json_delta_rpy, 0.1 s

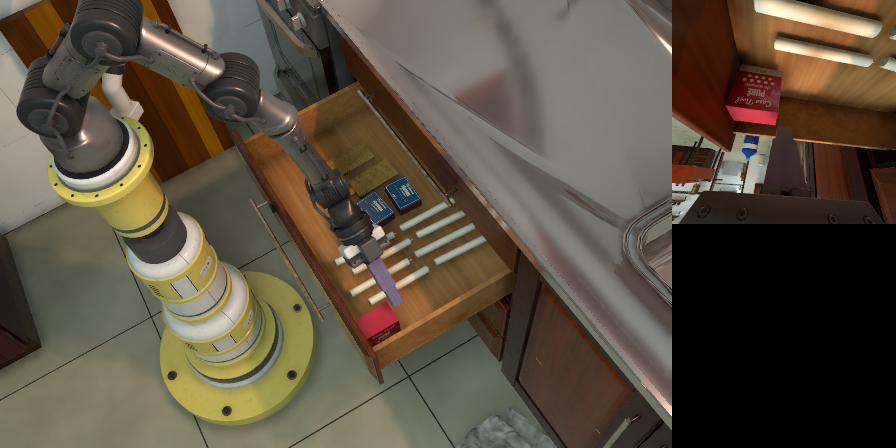R 475 32 110, 58 -40 -71, 57 82 0, 0. Camera 722 -443 1268, -30 44 -85, 92 35 -15

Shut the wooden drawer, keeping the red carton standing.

{"arm": {"position": {"x": -9.7, "y": -0.7, "z": 13.9}, "rotation": {"roll": 0.1, "pitch": 0.3, "yaw": 4.2}}}
